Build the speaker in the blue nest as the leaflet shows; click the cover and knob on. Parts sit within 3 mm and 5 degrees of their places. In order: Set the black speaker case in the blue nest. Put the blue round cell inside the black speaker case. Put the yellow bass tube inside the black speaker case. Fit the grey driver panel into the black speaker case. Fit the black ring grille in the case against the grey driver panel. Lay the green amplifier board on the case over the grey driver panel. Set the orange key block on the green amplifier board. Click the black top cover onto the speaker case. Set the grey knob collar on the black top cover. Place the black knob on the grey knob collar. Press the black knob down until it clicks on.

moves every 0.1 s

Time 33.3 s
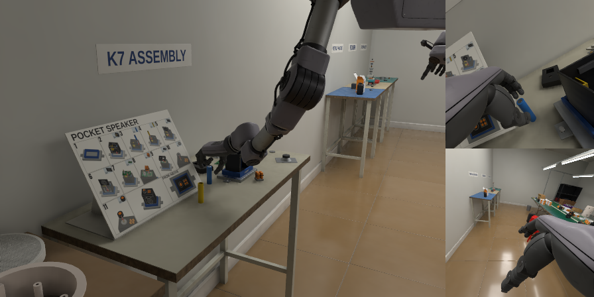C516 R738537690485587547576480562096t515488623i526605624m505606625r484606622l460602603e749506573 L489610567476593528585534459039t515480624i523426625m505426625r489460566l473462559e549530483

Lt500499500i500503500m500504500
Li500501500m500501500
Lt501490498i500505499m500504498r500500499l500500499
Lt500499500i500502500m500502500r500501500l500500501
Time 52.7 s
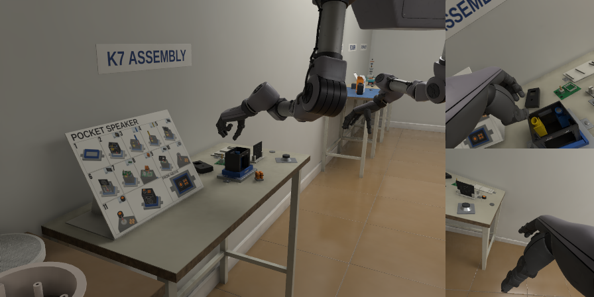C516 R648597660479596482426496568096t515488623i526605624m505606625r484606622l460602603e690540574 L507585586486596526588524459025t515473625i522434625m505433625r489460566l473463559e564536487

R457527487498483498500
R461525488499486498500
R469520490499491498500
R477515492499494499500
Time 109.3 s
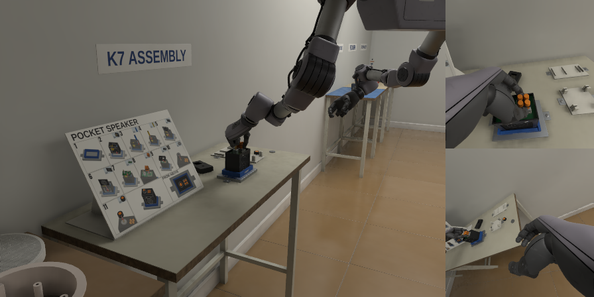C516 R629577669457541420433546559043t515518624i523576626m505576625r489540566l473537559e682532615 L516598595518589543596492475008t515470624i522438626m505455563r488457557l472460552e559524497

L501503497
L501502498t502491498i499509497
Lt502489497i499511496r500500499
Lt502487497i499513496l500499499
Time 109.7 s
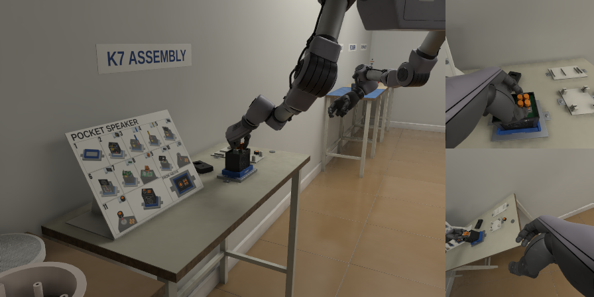C516 R629577669457541420433546559043t515518624i523576626m505576625r489540566l473537559e682532615 L516599594518588544596494474008t515470624i522439625m505455563r488457557l472460552e560524496

Lt502485496i499514495
Lt501491498i499509497
Lt501497499i500503499l500501500
Lt500501500i500499500l500501501
hold
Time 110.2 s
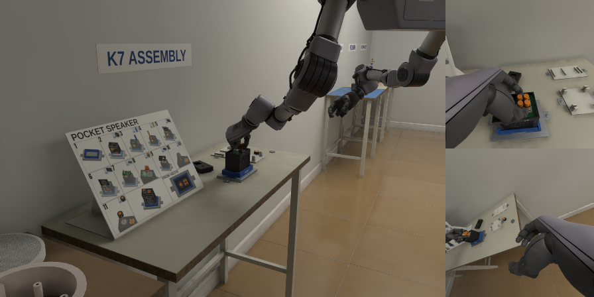C516 R629577669457541420433546559043t515518624i523576626m505576625r489540566l473537559e682532615 L516599594518588544596493474009t514470624i522438626m505455563r488457556l472460551e560524496

Lt500501500
Lt500501500i500499500
Lt500503500i500497500
Lt501506500i501494500m500501503r500502503l500501502
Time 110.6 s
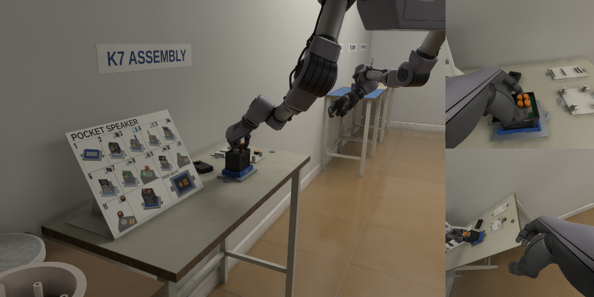C516 R629577669457541420433546559043t515518624i523576626m505576625r489540566l473537559e682532615 L516599594518588544596493474012t514472624i522436626m505455563r488457556l472460552e560524496

Lt501505500m500501505r500503505l500501504
Lt500502500m500503508r500501507l500501505
L500500500t500501500m500500510r500501506l500501505
L500493500m500499509r500501506
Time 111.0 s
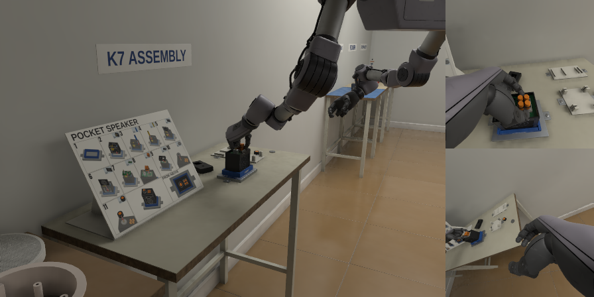C516 R629577669457541420433546559043t515518624i523576626m505576625r489540566l473537559e682532615 L516598594518588544596494474016t515476624i522431626m505458571r489459562l473462557e560523496

L500485500m500497509r500500507l500501502
L500482501m500498505r500500505
L500485501m500500499r500500501l500500501
L500491500m500501496r500500498
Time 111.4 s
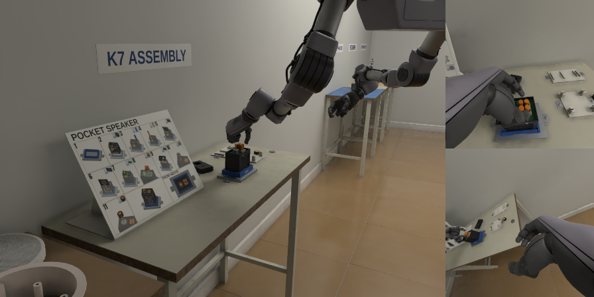C516 R629577669457541420433546559043t515518624i523576626m505576625r489540566l473537559e682532615 L516592594518588544596493474018t515476624i522431626m505456578r489460569l473463559e556520494

L500496500
hold
Lr500500499
hold
Lt500504501i500495501m500500504
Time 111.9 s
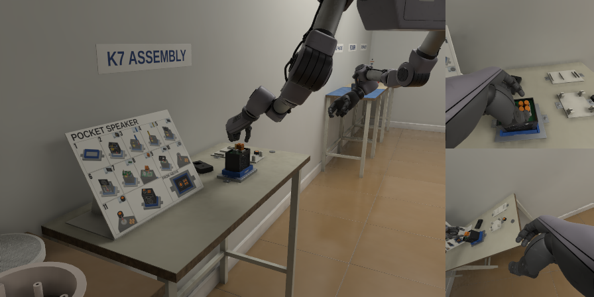C516 R629577669457541420433546559043t515518624i523576626m505576625r489540566l473537559e682532615 L517591594518588544596493474018t515476624i522431626m505457575r489460566l473462559e556519493

Lt500514502i502483502m500495522
Lt500526501i503473501m500475542
Lt500530498i503474498m500451542
Lt500522497i502481496m500449527
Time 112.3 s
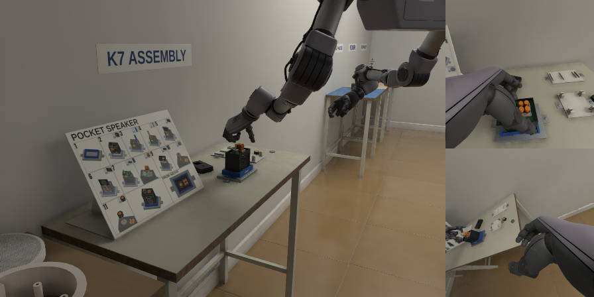C516 R629577669457541420433546559043t515518624i523576626m505576625r489540566l473537559e682532615 L517591594518588544596493474078t515505625i525402627m505422622r489460566l473462559e556519493

Lm500464507
Lm500481501
hold
L499499500500499500500t500499500i500499500m500504500
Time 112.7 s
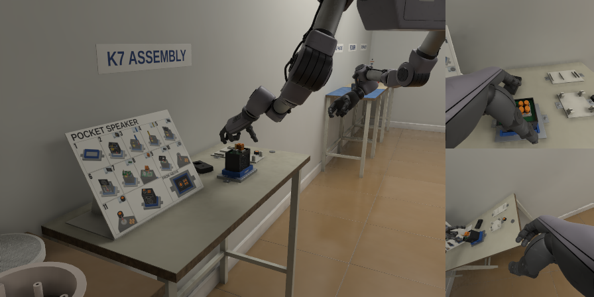C516 R629577669457541420433546559043t515518624i523576626m505576625r489540566l473537559e682532615 L516591594518588544596493474096t515512623i526398625m505395626r489460566l473462559e556519493

L491497502500496500500t500496501i500503500m500510500
L481494504499492500500t500493501i499507500m500511500
L473492505498486501500t500492501i499509500m500504500
L469492505497481501500i500503500m500503500
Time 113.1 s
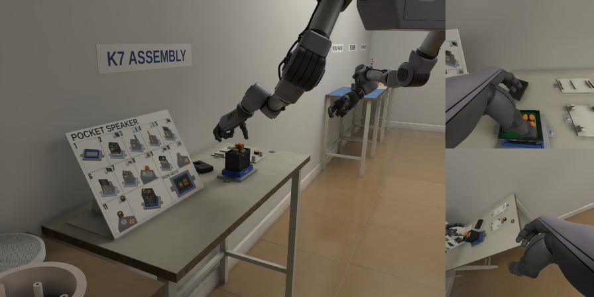C516 R629577669457541420433546559043t515518624i523576626m505576625r489540566l473537559e682532615 L508589595511589545599494489083t515504624i525406626m505406625r489460566l473462559e552520496

L468496505496477501500t500495500i500503500m500502500
L466500505496474501500t500499500i500500499m500501500
L466507506496472502500t500493501i500504500m500503500r500500499l500500499
L468515507496472502500t500498500i500501500m500501500r500500501l500501500
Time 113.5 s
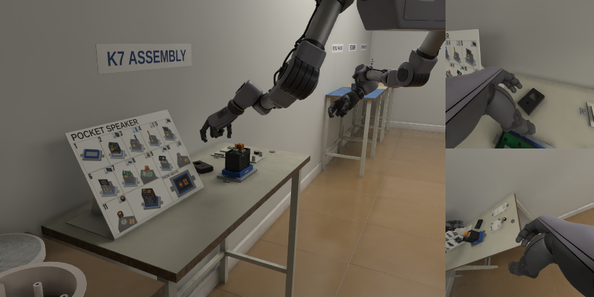C516 R629577669457541420433546559043t515518624i523576626m505576625r489540566l473537559e682532615 L493590597493591541596495527075t515498625i525408625m505408625r489460566l473462559e551527508

L471526509496473502500t500495501i500503501m500503500r500500499l500500499
L474535510496475502500t500501499i500499500m500499500r500500501l500500501
L479541509497480501500
L486540509498487501500
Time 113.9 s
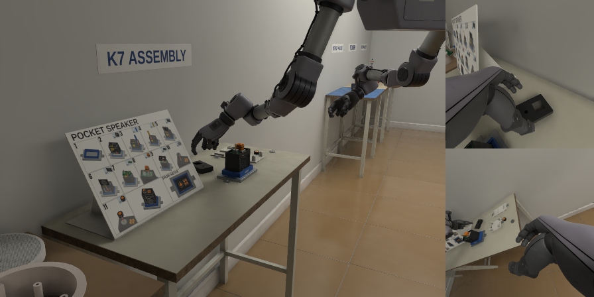C516 R629577669457541420434546559043t515518624i523576626m505576625r489540566l473537559e682532615 L482604601480592533583498556075t515498624i525408626m505408625r489460566l473463560e555536531

L492533506498493501500t500501500
L496524504499496500500
L498512502499498500500
hold
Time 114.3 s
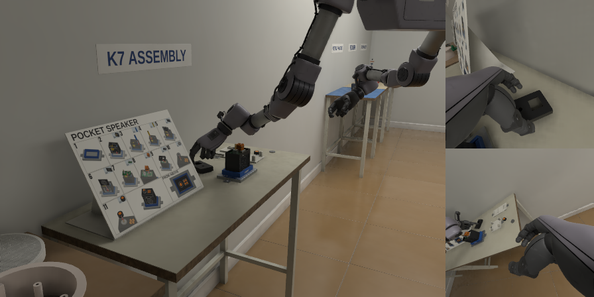C516 R629577669457541420433546559043t515518624i523576626m505576625r489540566l473537559e682532615 L480613602478593530580500560076t515499624i525408626m505408625r489460567l473463560e557538542

hold
hold
L499506501
L497511502
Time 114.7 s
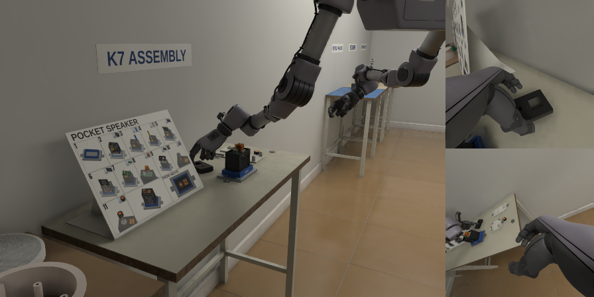C516 R629577669457541420433546559043t515518624i523576626m505576625r489540566l473537559e682532615 L480614602478593530580500560076t515499624i525408626m505408625r489460567l473463560e557538543

L497514504501500501500
L497513504
L497512504
L497510503
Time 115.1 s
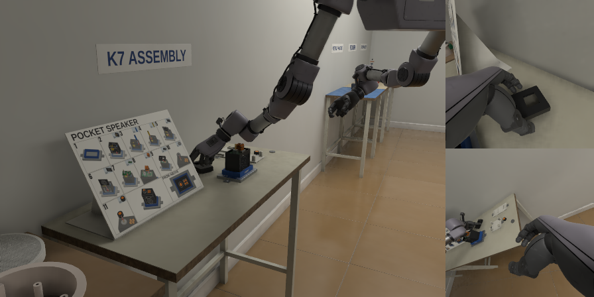C516 R629577669457541420433546559043t515518624i523576626m505576625r489540566l473537559e682532615 L478620604477592530580500560076t515499624i525408626m505408625r489460567l473463560e557538549

L498506502
hold
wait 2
Lt500497500i500503500m500503500
Lt500495500i500504500m500505500
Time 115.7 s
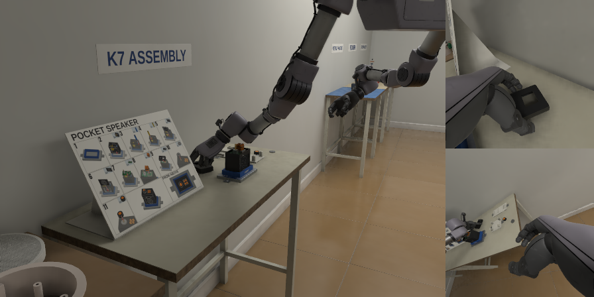C516 R629577669457541420433546559043t515518624i523576626m505576625r489540566l473537559e682532615 L478621604477592530580500560075t515498624i525408626m505408625r489460567l473463560e556537551

Li500504500m500505500
Lt500495500i500504500m500505500
Lt500496500i500504500m500505500
Lt500496500i500505500m500505500
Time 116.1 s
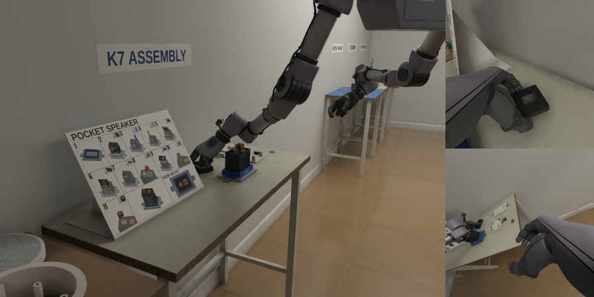C516 R629577669457541420433546559043t515518624i523576626m505576625r489540566l473537559e682532615 L478621604477592530580500560063t515492624i524414625m505415625r489460567l473463560e556537551

Lt500496500i500505500m500505500
Lt500496500i500505500m500505500
Lt500501500i500505500m500500499
Lt500493500i500503500m500503499r500500499l500500499
Lt501476497i499509499m500510498r500500497l500500498
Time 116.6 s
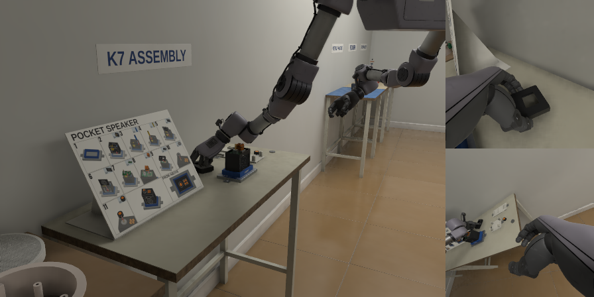C516 R629577669457541420433546559043t515518624i523576626m505576625r489540566l473537559e682532615 L478621604477592530580500560058t515491624i524419626m505418625r489460566l473463560e556537551

Lt503462492i499516498m500517496l500500497
L501497500t503459490i499519497m500520495r500500497
L501490500t504459489i498522496m500522494r500500497l500500498
L501482499500501499500r500500497l500500498
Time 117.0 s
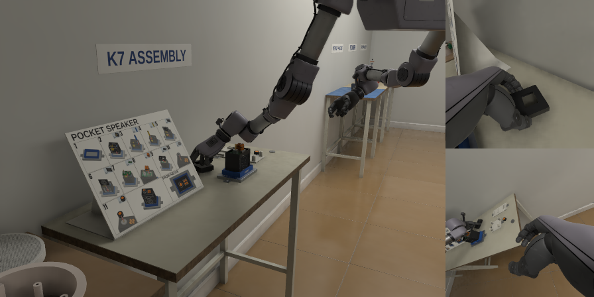C516 R630577669457541420433546559043t515518624i523576626m505576625r489540566l473537559e682532615 L478619604477592530580500560054t514488624i524419626m505419625r489460562l473463557e557538550

L502475498500504499500r500500497l500500498
L506469497499508499500r500500497l500500498
L511462495499513499500
L517459492499518499500t505459488r500499497l500499498
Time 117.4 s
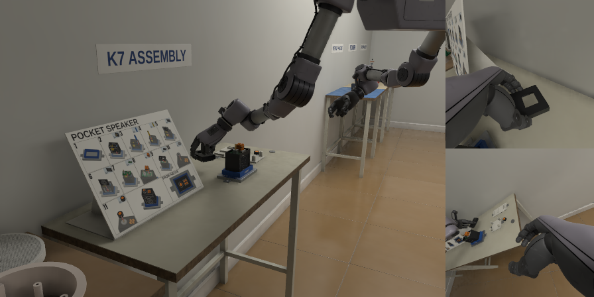C516 R630577669457541420433546559043t515518624i523576626m505576625r489540566l473537559e682532615 L481606603482593532586499551053t514488625i524419626m505419625r489460559l473463554e555537536

L522459490499522498500
L526464489499525497500
L528469490499526497500r500499499l500499498
L529475489499526498500
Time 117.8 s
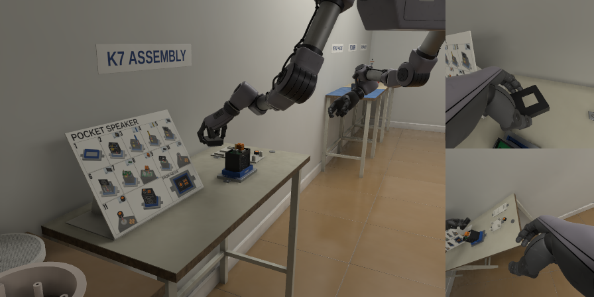C516 R629577669457541420433546559043t515518624i523576626m505576625r489540566l473537559e682532616 L492591599496594534598497519053t514488624i524419626m505419625r488459556l473461552e551529513

L530479489499527498500
L529484489500527497500
L528488490500526497500
L527493490499525497500
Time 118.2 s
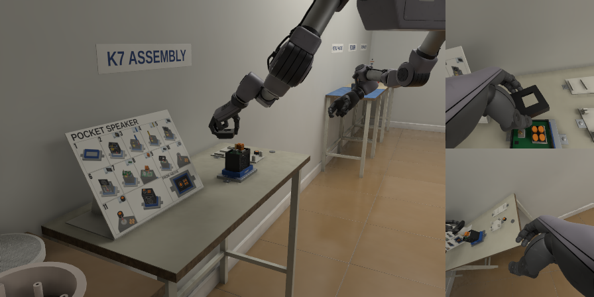C516 R629577669457541420433546559043t515518624i523576626m505576625r489540566l473537559e682532616 L505583594511594531598495481053t514488624i524419626m505419625r488458556l472461551e543515497

L524499492499523497500
L518504494499519497500
L511507496500513498500
L506507498500508499500
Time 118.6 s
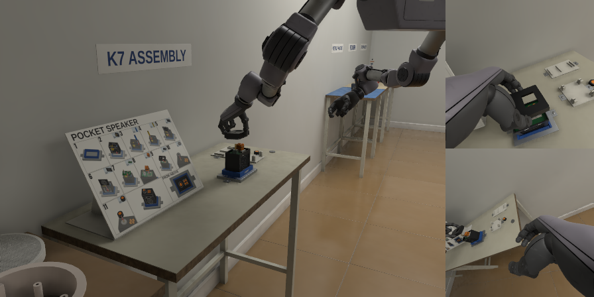C516 R629577669457541420433546559043t515518624i523576626m505576625r489540566l473537559e682532615 L514584592522594525589491456053t514488624i524419626m505419625r488458556l472461551e539507493

hold
L500501500500501500500
hold
hold
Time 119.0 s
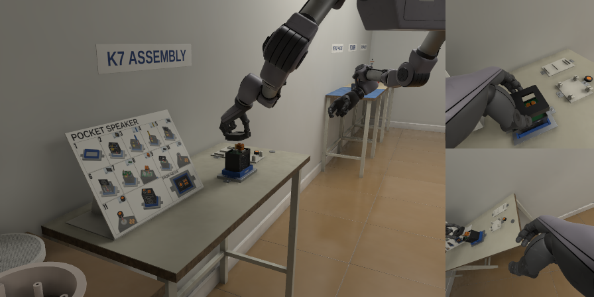C516 R629577669457541420433546559043t515518624i523576626m505576625r489540566l473537559e682532615 L514585591523594525588491453053t514488624i524419626m505419625r488458556l472461551e540508492

L500503500
L500506500
L500509500t506459488r500499500l500499500
L500509500
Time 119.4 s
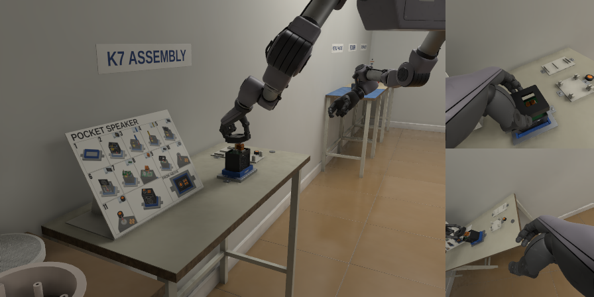C516 R629577669457541420433546559043t515518624i523576626m505576625r489540566l473537559e682532615 L514588591523594525588491453053t515488624i524419626m505419625r488458556l472460551e542510493

L500509500500500499500
L500509499
L500510499
L500510500
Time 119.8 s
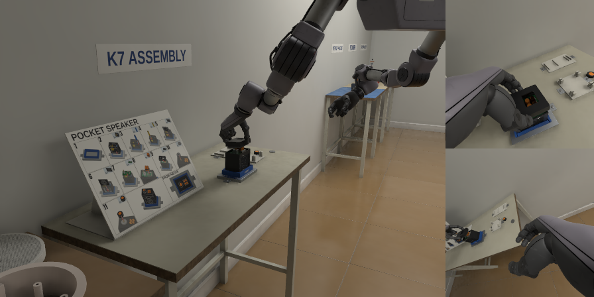C516 R629577669457541420433546559043t515518624i523576626m505576625r489540566l473537559e682532615 L514592591524594525588490453053t516488625i524419626m505420625r488457556l472460551e545513494

L500509501
L500508500501500501500
L500507499503500502500
L500506499505500503500
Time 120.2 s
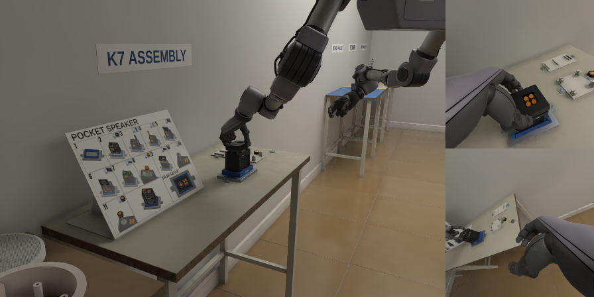C516 R629577669457541420433546559043t515518624i523576626m505576625r489540566l473537559e682532615 L514595591522594527588493452053t516488625i524419626m505420625r488457556l472460551e549517494

L500506499506500503500
L501506499505500503500t503459488
L501504499503500502500
hold
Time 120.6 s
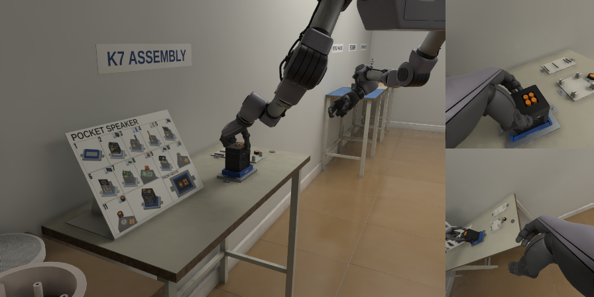C516 R630577669457541420433546559043t515518624i523576626m505576625r489540566l473537559e682532615 L514597591519593533588499452053t516488624i524419626m505419625r488457556l472460551e552518494

hold
hold
L501504500t505450482i498526494m500526492
L501507500t505448480i498528493m500527491
L501509500
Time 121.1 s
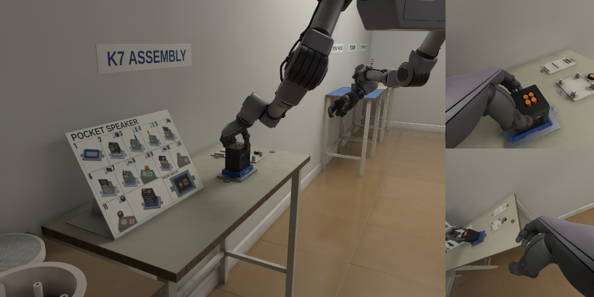C516 R629577669457541420433546559043t515518624i523576626m505576625r489540566l473537559e682532615 L514597591519592533588499452053t515488624i524420625m505420625r488457556l472460551e553519494

L501511499
L501512499
L501513499
L502513498
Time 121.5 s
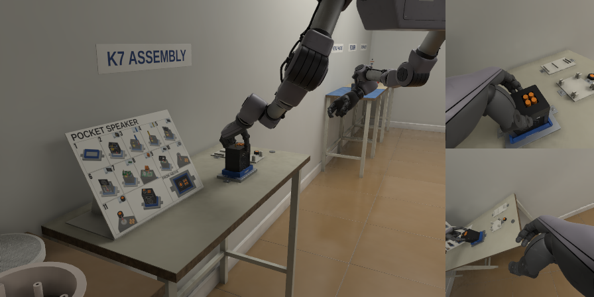C516 R629578669457541420433546559043t515518624i523576626m505576625r489540566l473537559e682532615 L514598591519592534587500452053t515489624i523421625m505421624r488457556l472460551e554519495

hold
L502509498
L502505498
L502501498
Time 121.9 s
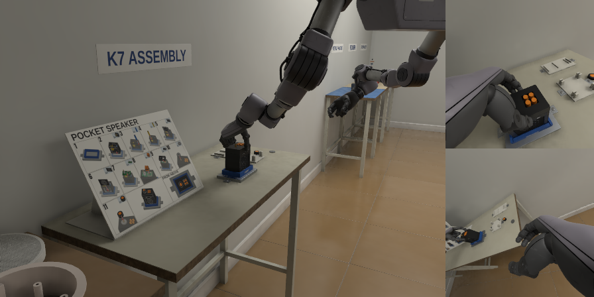C516 R629577669457541420433546559043t515518624i523576626m505576625r489540566l473537559e682532615 L514598591519592533588499452053t515489624i523421625m505421624r488457556l472460551e553519494

L502499499
L501499499
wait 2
Lt503470495i499514498m500514497
Lt501500500i500501500m500501500
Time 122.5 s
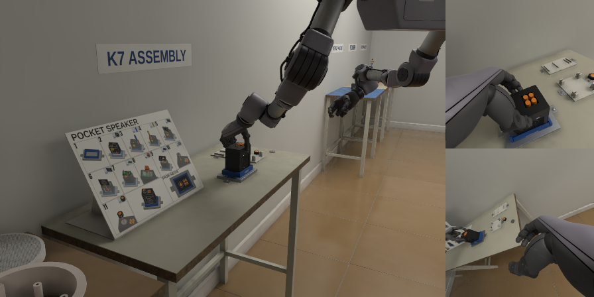C516 R629577669457541420433546559043t515518624i523576626m505576625r489540566l473537559e682532615 L514597591519593533588499452054t514490624i523421625m505420625r488457556l472460551e553519494

Lt500501500i500499500m500499500
hold
Lt500499500i500499500
Lt500500499m500499500
Lt500504499i500496500m500496500
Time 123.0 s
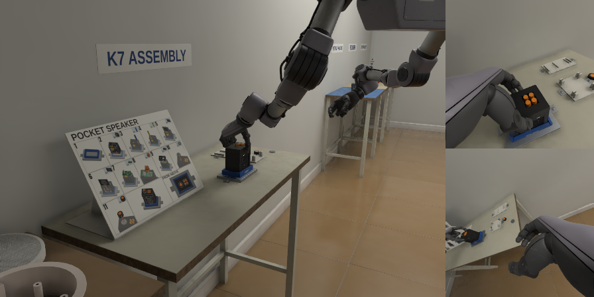C516 R629577669457541420433546559043t515518624i523576626m505576625r489540566l473537559e682532615 L514597591519593533588499452059t514492624i524418625m505418625r488457556l472460551e553519494

Lt500507499i501492500m500491500r500502504l500501504
Lt500506500i501489500m500489500r500501505
Lt501502501i501494500m500494500r500501505l500501505
L500496500t501499501i500499500m500499500r500501505l500501504
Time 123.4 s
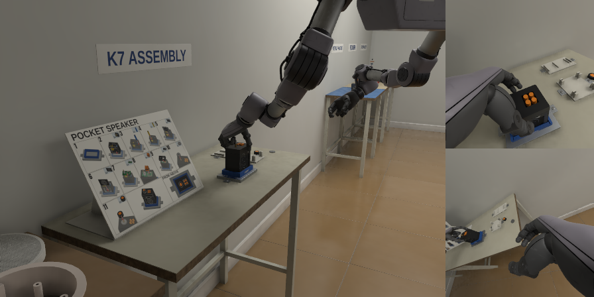C516 R629577669457541420433546559043t515518624i523576626m505576625r489540566l473537559e682532615 L514597591519593533588499452075t515498624i525408625m505408625r488459561l473461556e553518494

L500489500t500498501i500503501m500503501r500501505l500501504
L500485500t500498500i500503500
L500485500m500502500
L500489500t500499500m500501500
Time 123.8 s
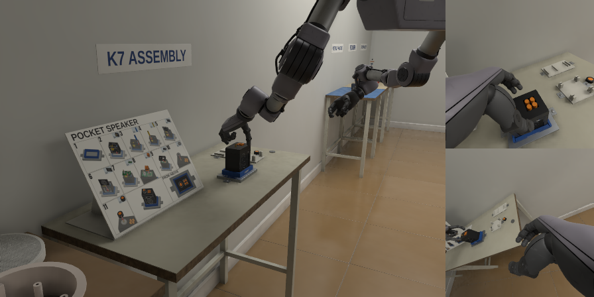C516 R629577669457541420433546559043t515518624i523576626m505576625r489540566l473537559e682532615 L514591591519593533588499452069t515496624i524411625m505411625r489460566l473462559e549515492

hold
hold
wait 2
Li500499500m500501500
Lt500504501i500495501m500513496
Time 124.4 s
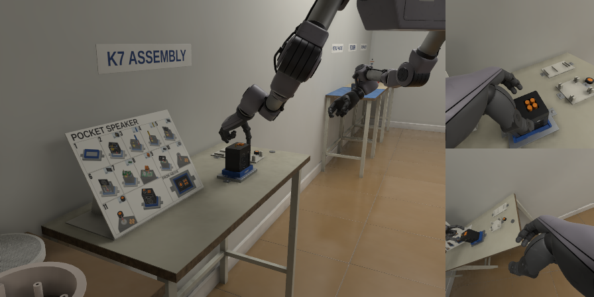C516 R629577669457541420433546559043t515518624i523576626m505576625r489540566l473537559e682532615 L514591591519593533588499452069t515495624i524411625m505411625r489460566l473462559e548513491

Lt500510500i501490501m500534481
Lt500514499i501487500m500540463
Lt500512498i501490498m500529460
Lm500512473
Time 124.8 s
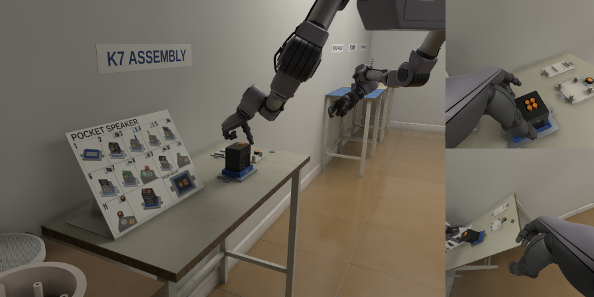C516 R629577669457541420433546559043t515518624i523576626m505576625r489540566l473537559e682532615 L514591591519593533588499452069t515509624i526397625m505454590r489460566l473462559e548513491

Lm500503488
Li500499500m500501494
Lm500500495
Lm500500497
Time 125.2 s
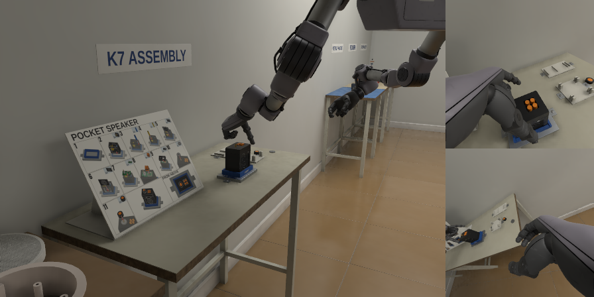C516 R629577669457541420433546559043t515518624i523576626m505576625r489540566l473537559e682532615 L514591591519593533588499452071t515512623i526395624m505457576r489460566l473462559e548513491

hold
Lt501498501i500502501
L503500505500501500500t500491501i499507501
L506500512500502501500t500488501i499511501
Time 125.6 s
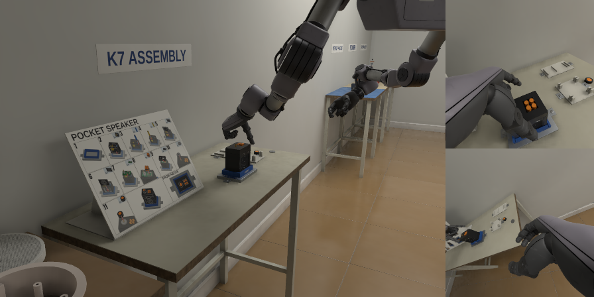C516 R629577669457541420433546559043t515518624i523576626m505576625r489540566l473537559e682532615 L515591592519593532587499451062t515506624i525400626m505457574r489460566l473462559e548514492

L511501522500504502500t500487500i499511500
L516502530499506502500t500489495i499510497
L520502538498509503500t500489490i499510493
L524502546497512504500t500490486i499510489
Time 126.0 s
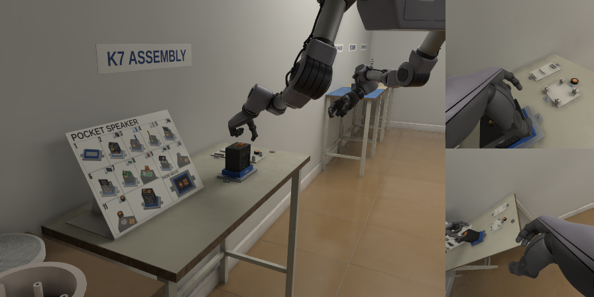C516 R629577669457541420433546559043t515518624i523576626m505576625r489540566l473537559e682532615 L522592606519594529582501442039t515490617i524416621m505457574r489460566l473462559e558526500

L527503551497515505500t500490489i499509487
L529504554497517506500t500496494i499509491
L529506555496519507500t500496498i500504496
L528507553496520507500t500497499i500503499
